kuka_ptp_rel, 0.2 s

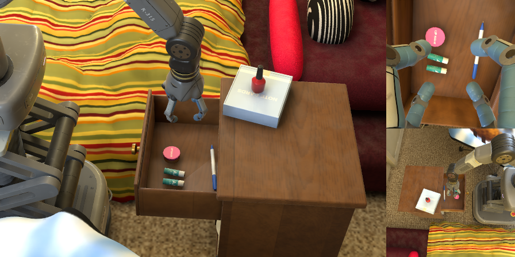R joints -1 52 90 16 39 25, 450 46 173, 0 17 -99, 81 -58 -10, 56, tips 0 -34 123, 35 0 124, 0 35 123, -35 0 123. Torso joints 47. Camera 499 -915 1126, -2 69 -73, 100 5 2

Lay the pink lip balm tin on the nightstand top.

PTP_REL {A1 0.56, A2 7.88, A3 -4.98, A4 -1.00, A5 1.55, A6 5.44}
GRIP(55.7)
